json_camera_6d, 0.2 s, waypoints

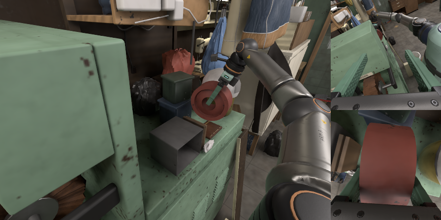R 198 -48 708, -33 69 64, 53 -43 73, 64. L -264 33 19, 71 -9 70, 58 63 -51, 80. Camera 489, 0 -86 -50
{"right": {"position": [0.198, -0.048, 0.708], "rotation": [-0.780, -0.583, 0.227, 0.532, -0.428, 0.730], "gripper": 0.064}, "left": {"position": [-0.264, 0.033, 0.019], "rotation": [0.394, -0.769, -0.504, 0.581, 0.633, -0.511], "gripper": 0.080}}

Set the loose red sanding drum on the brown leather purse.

{"right": {"position": [0.206, -0.020, 0.736], "rotation": [-0.725, -0.625, 0.290, 0.618, -0.404, 0.674], "gripper": 0.055}, "left": {"position": [-0.264, 0.034, 0.018], "rotation": [0.394, -0.768, -0.505, 0.581, 0.634, -0.511], "gripper": 0.080}}
